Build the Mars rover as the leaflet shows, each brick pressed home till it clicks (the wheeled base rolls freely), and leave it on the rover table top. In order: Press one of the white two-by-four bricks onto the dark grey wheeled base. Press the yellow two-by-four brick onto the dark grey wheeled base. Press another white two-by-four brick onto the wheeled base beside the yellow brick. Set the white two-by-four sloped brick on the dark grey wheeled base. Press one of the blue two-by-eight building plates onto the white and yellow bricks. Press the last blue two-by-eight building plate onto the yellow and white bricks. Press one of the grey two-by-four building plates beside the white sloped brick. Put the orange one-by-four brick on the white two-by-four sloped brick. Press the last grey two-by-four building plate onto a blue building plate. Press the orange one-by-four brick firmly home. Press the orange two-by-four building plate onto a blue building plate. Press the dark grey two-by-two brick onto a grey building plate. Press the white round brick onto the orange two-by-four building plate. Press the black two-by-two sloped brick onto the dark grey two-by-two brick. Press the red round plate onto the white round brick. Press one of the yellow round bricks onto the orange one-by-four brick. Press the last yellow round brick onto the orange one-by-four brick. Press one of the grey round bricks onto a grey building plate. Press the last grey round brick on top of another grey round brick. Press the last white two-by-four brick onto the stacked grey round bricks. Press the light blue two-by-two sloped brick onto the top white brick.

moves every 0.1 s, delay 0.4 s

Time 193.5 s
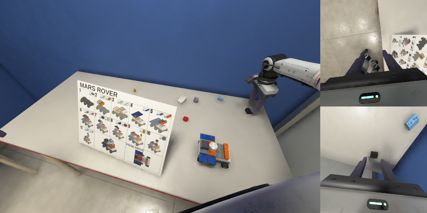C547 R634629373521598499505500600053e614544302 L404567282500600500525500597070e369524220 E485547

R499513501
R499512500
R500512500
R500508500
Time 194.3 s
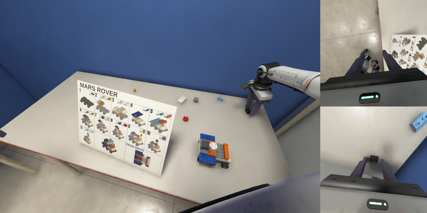C547 R633638373521598499505500600053e611548303 L404567282500600500525500597070e369524220 E485547

R500500500500500500460
hold
R500500500500500500460
R500500500500500500490
R500499500500500500490
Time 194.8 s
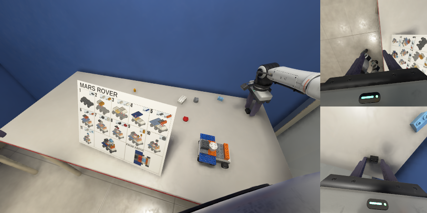C547 R633639373521598499505500600053e611548303 L404567282500600500525500597070e369524220 E485547

R500493500500500500490
R500486500
R500483500
R500484500
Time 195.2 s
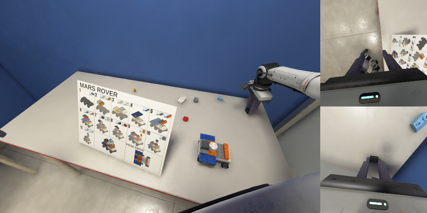C547 R633639373521598499504500600030e611548303 L404567282500600500525500597070e369524220 E485547

R500490500
hold
R500500500
hold
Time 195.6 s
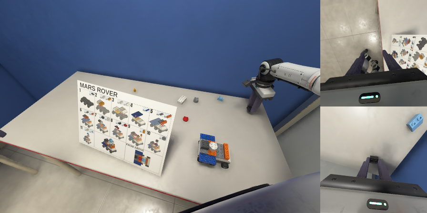C547 R633633373521598499504500600030e613546302 L404567282500600500525500597070e369524220 E485547

R498498499500498500500
R492491494500489500500
R484483489500479500500
R477478484500472500500
R472478481499468501500
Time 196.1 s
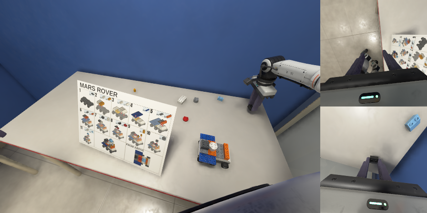C547 R633631373521598499505500600030e613545302 L404567282500600500525500597070e369524220 E485547

R469482480499467501500
R468485479499466500500
R467488477499466500500
R466490477499467501500
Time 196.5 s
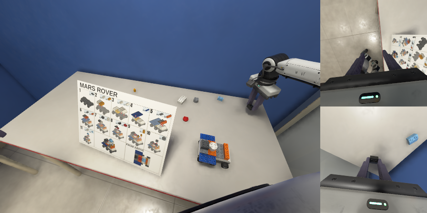C547 R627625369521598506477499597030e622540293 L404567282500600500525500597070e369524220 E485547

R465492477499467501500
R465495476499467501500
R464497476499467501500
R464498476499466501500
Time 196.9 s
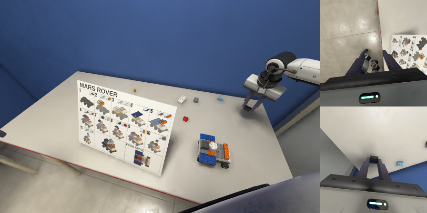C547 R613618360516598515432500574030e630538281 L404567282500600500525500597070e369524220 E485547

R464499475499466500500
R465500474500467500500
R465500475500467501500
R465500475499467501500
